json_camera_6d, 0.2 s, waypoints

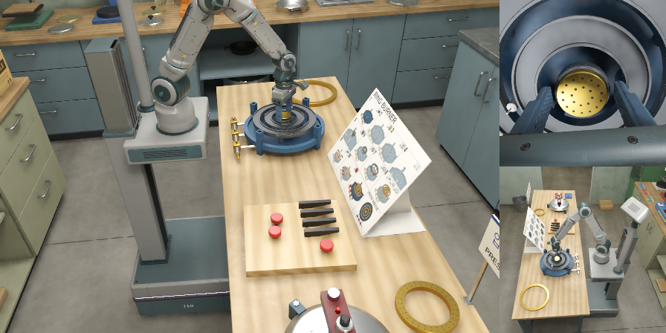R 134 -202 1616, 5 80 60, -53 53 -66, 68. Base. Camera 922, -5 -80 -60
{"arm": {"position": [0.134, -0.202, 1.616], "rotation": [0.847, 0.283, -0.449, -0.529, 0.532, -0.661], "gripper": 0.068}, "base": [0.000, 0.000, 0.000]}

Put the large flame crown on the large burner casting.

{"arm": {"position": [0.133, -0.207, 1.612], "rotation": [0.847, 0.284, -0.449, -0.529, 0.531, -0.662], "gripper": 0.068}, "base": [0.000, 0.000, 0.000]}
